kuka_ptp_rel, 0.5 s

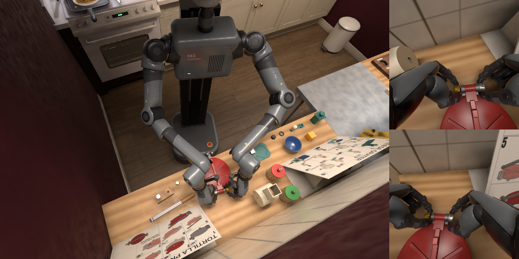R joints 41 18 -35 74 42 -70 60, 652 -18 36, -29 52 -81, 91 -13 -40, 7, tips 17 31 123, 25 66 125, 6 44 63, -13 42 57. L joints 51 37 -62 84 52 -63 91, 646 59 34, -20 -48 -85, -83 -38 40, 8, tips 16 -30 123, 25 -64 125, 6 -45 64, -14 -42 57. Torso joints 725. Base. Camera 810 -173 1070, -44 10 -89, 14 99 4

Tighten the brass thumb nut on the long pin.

R: PTP_REL {A1 -11.34, A2 1.80, A3 -1.40, A4 10.56, A5 -16.09, A6 16.62, A7 2.33}
R: GRIP(9.3)
R: SET_index({index_x 0.1, index_y 1.1, index_z 0.3})
L: PTP_REL {A1 9.99, A2 -12.42, A3 3.39, A4 -29.32, A5 21.88, A6 -13.82, A7 -16.85}
L: GRIP(11.2)
L: SET_thumb({thumb_x 0.4, thumb_y 1.9, thumb_z 0.1})
L: SET_middle({middle_x 0.0, middle_y 0.5, middle_z 4.9})
L: SET_ring({ring_x -0.2, ring_y 1.2, ring_z 4.5})
